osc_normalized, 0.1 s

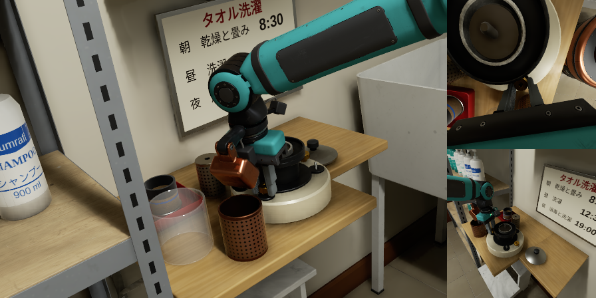R 668 142 74, 3 -13 -99, -95 -31 1, 25. Camera 59 667 518, 74 -54 -40, -64 -75 -16

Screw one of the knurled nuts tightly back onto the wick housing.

[0.006, -0.003, 0.000, -0.006, -0.006, -0.291, 0.71]
